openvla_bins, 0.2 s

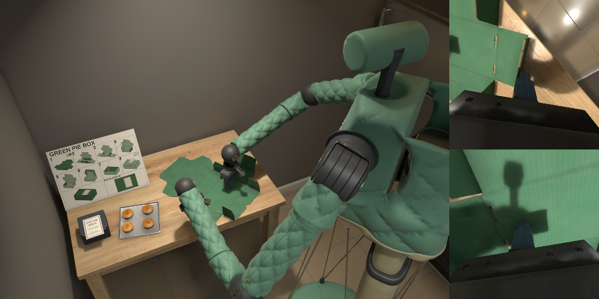R 30 180 1991, 1 77 63, -59 52 -62, 0. L -128 286 1794, 17 61 78, -56 71 -43, 0. Base. Camera 1466, -3 -75 -66

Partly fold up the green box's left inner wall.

128 128 128 128 128 128 0 142 100 131 130 130 126 2 128 128 128
